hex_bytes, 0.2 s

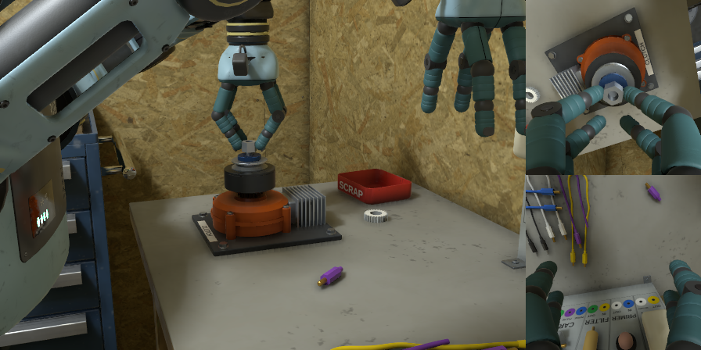R 202 96 588, 0 100 0, -11 0 99, 112, tips 19 -66 131, 19 66 131, -19 66 131, -19 -66 131. L -21 177 864, 0 100 0, -99 0 12, 17, tips 18 16 131, 19 -17 131, -19 -16 131, -19 15 131. Base. Camera 313, 0 26 97, 100 2 0

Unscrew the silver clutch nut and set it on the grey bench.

8008008008008008000008008008008008008008008008008008008008128618008008042EFFFF80C7377A28009177628009217608006E0759800800800
